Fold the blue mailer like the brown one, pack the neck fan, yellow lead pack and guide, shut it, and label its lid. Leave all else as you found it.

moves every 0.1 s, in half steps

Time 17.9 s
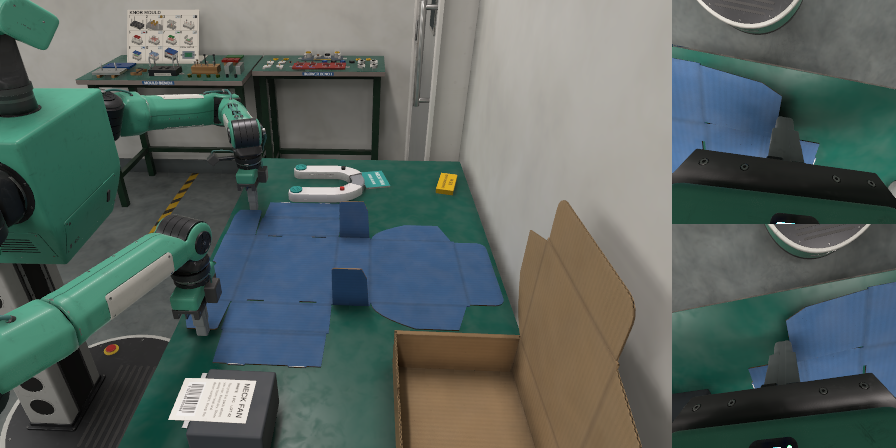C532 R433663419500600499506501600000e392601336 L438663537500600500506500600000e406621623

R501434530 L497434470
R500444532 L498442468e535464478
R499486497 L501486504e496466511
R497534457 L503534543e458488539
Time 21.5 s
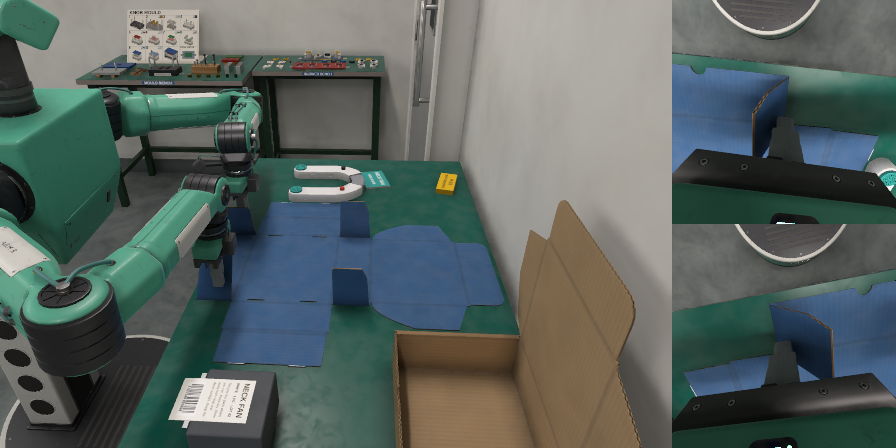C532 R435659448497600501506499600000e416600358 L437656511500600499517501599000e426614603

R498478468499500504500 L517472537500536500500
R495480469500500506500e481484481 L529476528500536500500
R495480469500500506500 L539486515500536500500
R493480468500500506500 L547494505500538500510
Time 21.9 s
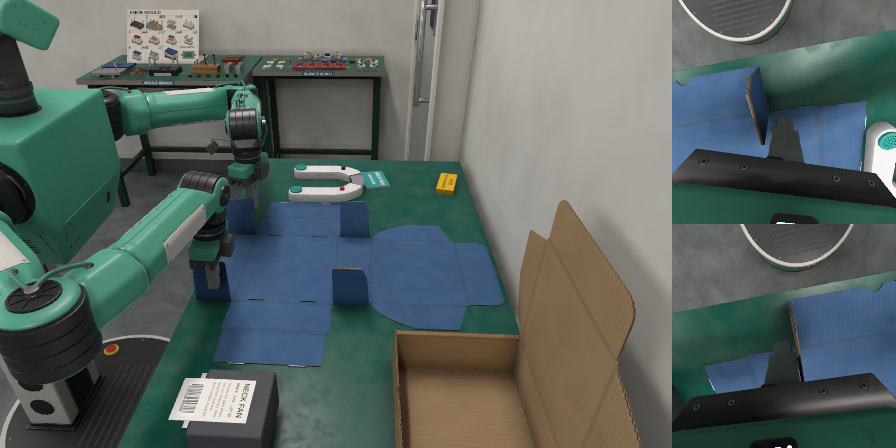C532 R435655442493600501506500600000e412597352 L443651517500600499543501590000e423611608

R488480471500500506500 L549500497501538498507e511492485
R481482475 L549502493501536498517
R470488482499500504500 L547504490500536500500
R465492491500500506500 L546504488500538500533
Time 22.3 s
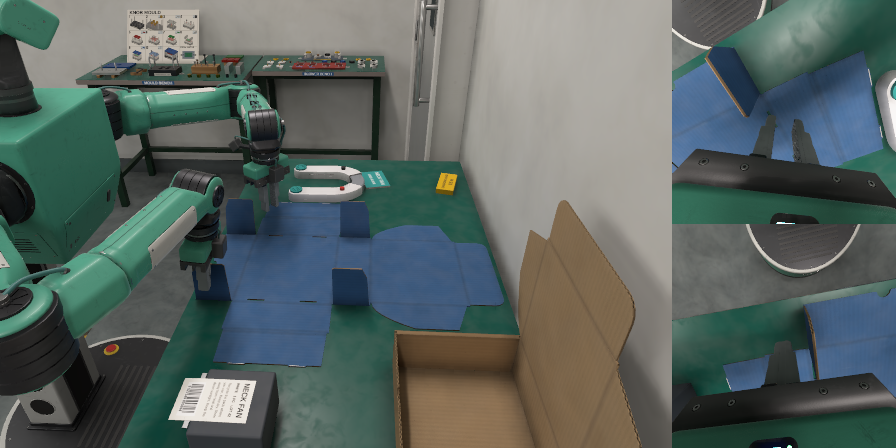C532 R431651436490599501506500600000e407596348 L454652516499600499566501575024e425610604

R463496498500500506500 L546504481501538498500
R461500502500500506500 L542506476501536498521
R461502502500500506500 L534506467501536498500
R463500505500500506500 L527508461500538500522
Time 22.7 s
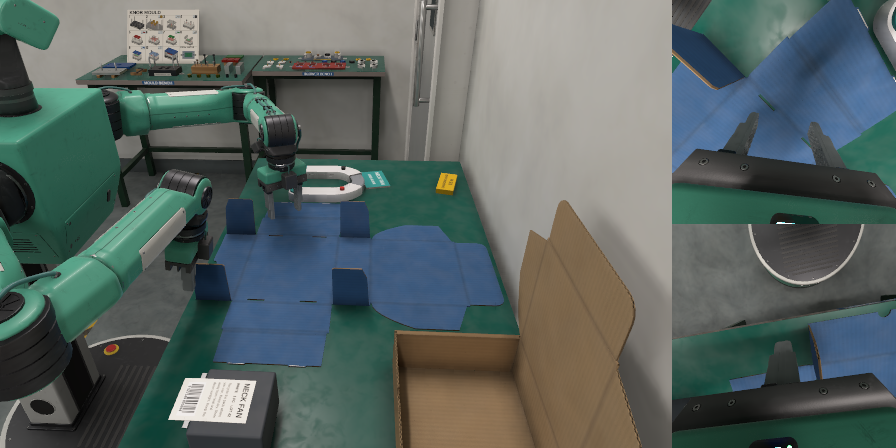C532 R423651436485599501506500600000e406597347 L463654511499600499584501554065e430611597

R467502510501500504500 L519508456500538500500
R472504516501500504500 L511510453501536498521
R479504520501500504500 L507512452501536498500
R484504522501500504500 L507514454500536500504
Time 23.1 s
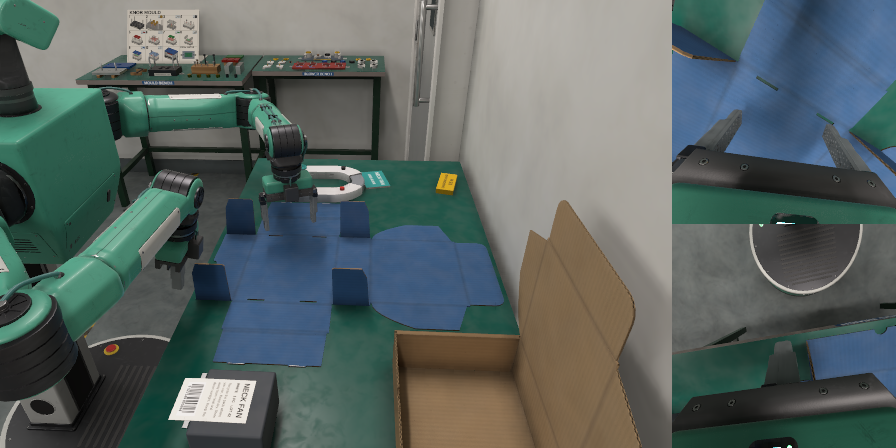C532 R417652439482598501506500600000e407598348 L467656501499600500596501528106e435612588

R491504522 L505520458498536499500e514506463
R495502522499500502500 L503528463498536499500e513506466
R498502520499500502500e518500516 L502540473500534500500
R499502516e514496515 L502546482500528500500
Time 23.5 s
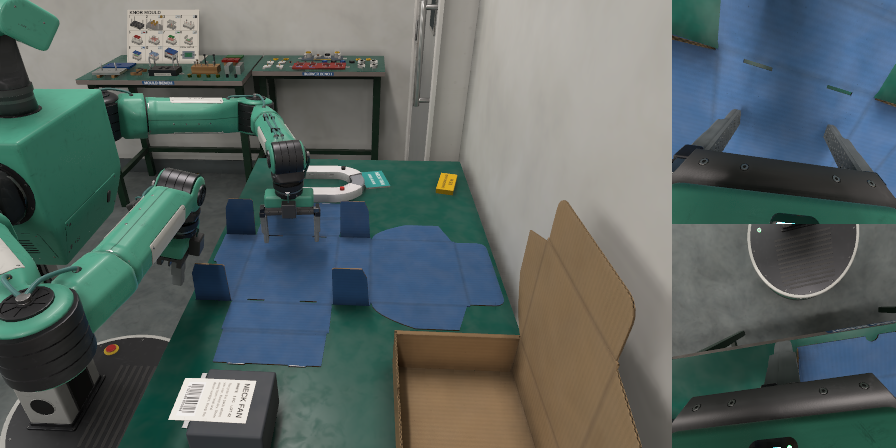C532 R416653443480598501506500600000e411598352 L468661493499600500600501505109e438613580

R500500513 L501544492501516498500
R499502510 L499540497
L498522499498502499500
hold
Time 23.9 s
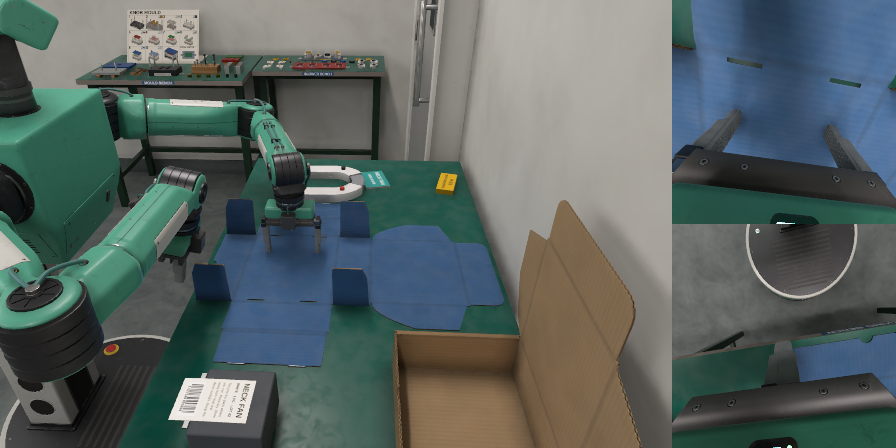C532 R416653446480598501506500600000e413598354 L469668491500600500600500494109e438616579

R502500501
hold
hold
hold
R510502501
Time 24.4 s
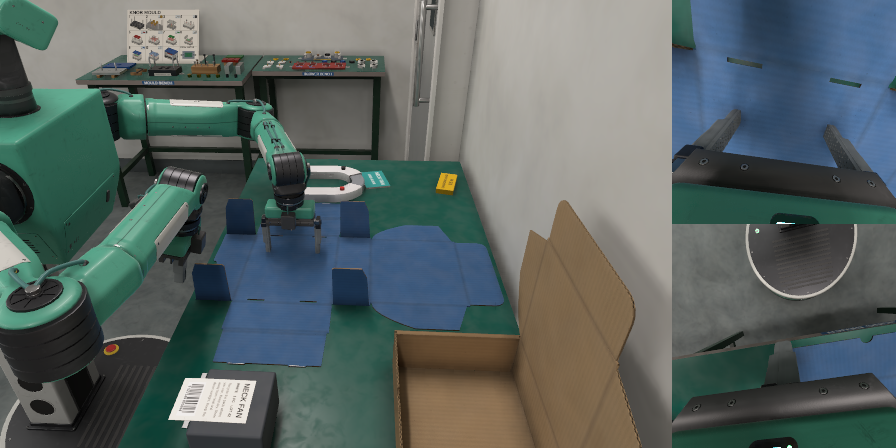C532 R416654446480598501506500600000e413598354 L469668491500600500600500494109e438616579

R523502501
R525490500
R523476499
R532464498
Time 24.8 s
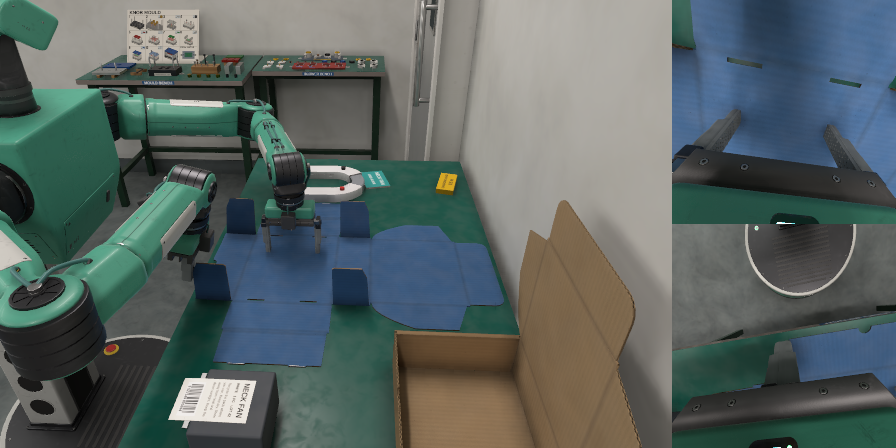C532 R421652446480598501506500600000e413597354 L469668491500600500600500494109e438616579

R545460498
R556464497500500494500
R563470495499500485500
R571480496498500480500e504480506
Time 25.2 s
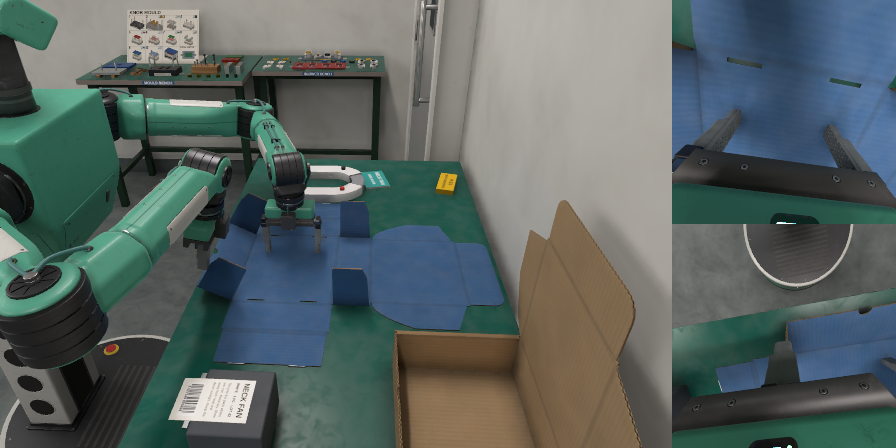C532 R432644445484599501506500600000e414594356 L469668491500600500600500494109e438616579

R575492495499500479500
R577504495499500479500
R575514495500500481500
R568524497500500487500
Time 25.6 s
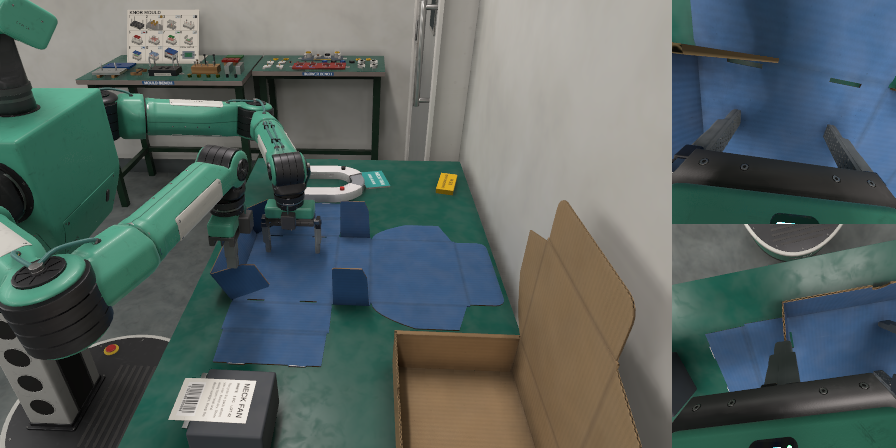C532 R447644444498600500506500600000e416592357 L469668491500600500600500494109e438616579

R558524496
R537502497
R519472500
R523444499499500496500e503466509
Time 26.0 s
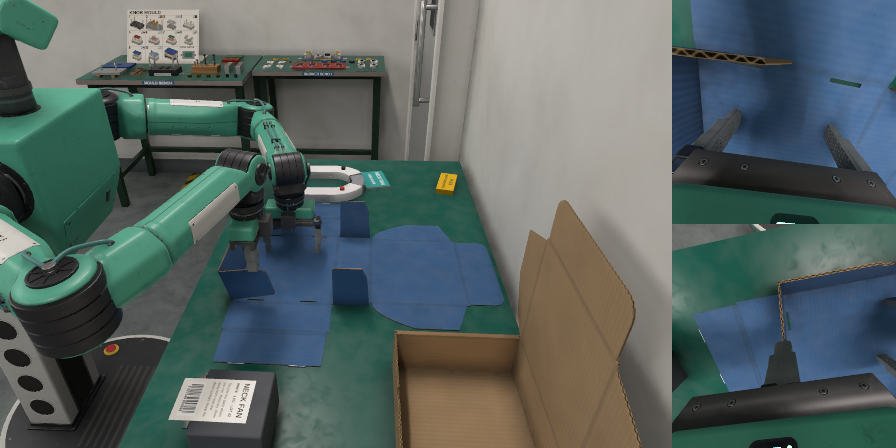C532 R456644443500600500506500600000e417593359 L469668491500600500600500494109e438616579

R543434497500500494500
R570454497500500494500
R589482497500500494500
R600498496498500493500
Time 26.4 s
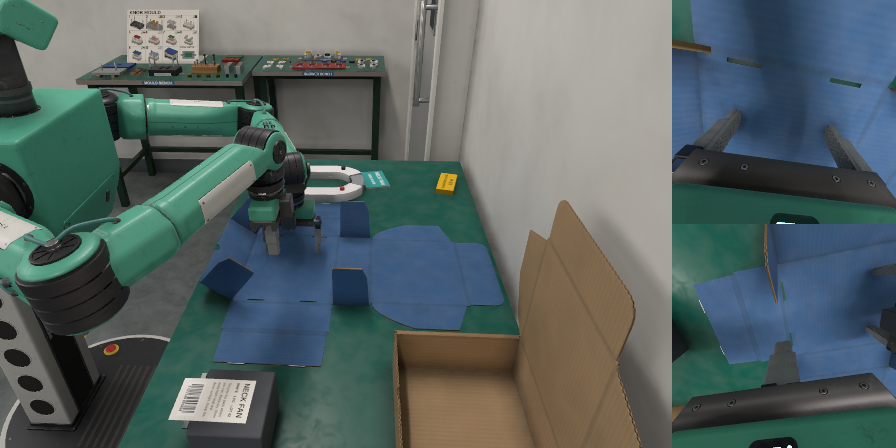C532 R470634443504600500506499600000e420588364 L469668491500600500600500494109e438616579

R601500495498500493500
R601500495500500494500
R603500493501500492500
R602500495499500491500
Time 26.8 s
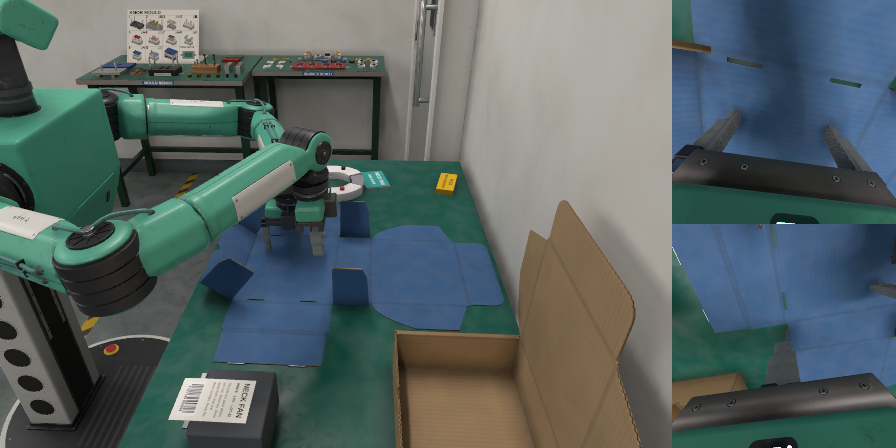C532 R491634441508600500506499600000e426589372 L469668491500600500600500494109e438616579

R601502495499500491500
R600508496499500491500
R594516495499500491500
R568546497501500492500
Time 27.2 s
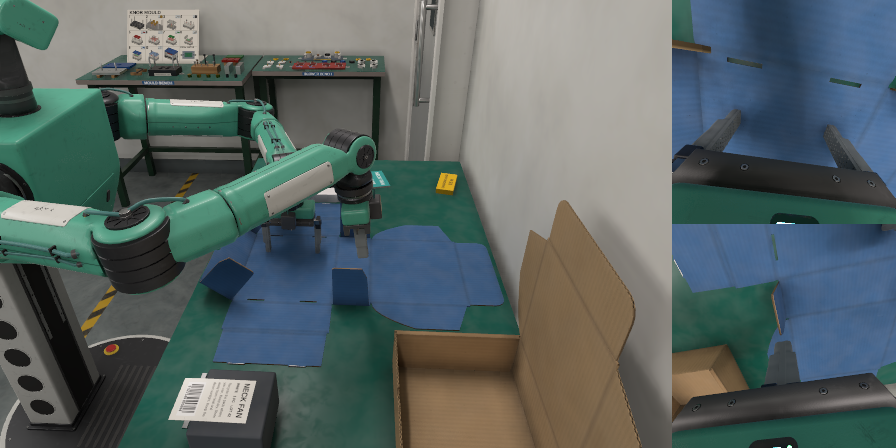C532 R510635440513599499506500600000e432590384 L469668491500600500600500494109e438616579

R537574497501500492500e513530519
R511578499e502530501
R496562501e498528493
R489542501e497526491
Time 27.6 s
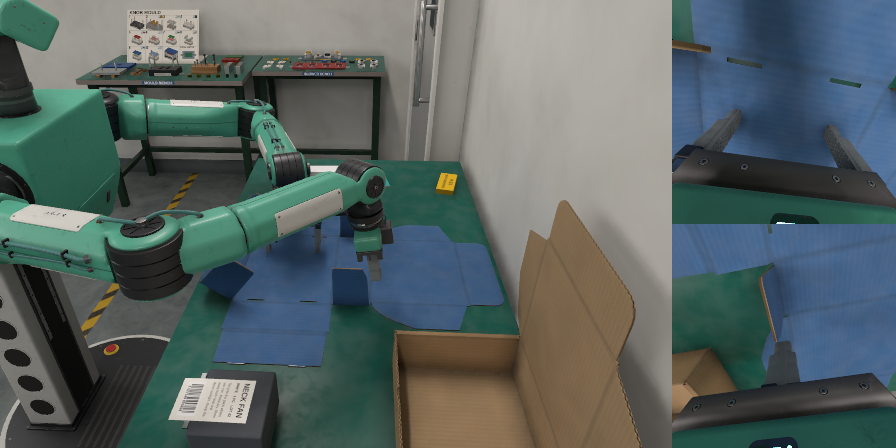C532 R517649440517599499506500600000e433596385 L469668491500600500600500494109e438616579

R485522500
R483498501
R477480501
R465470504500500500500
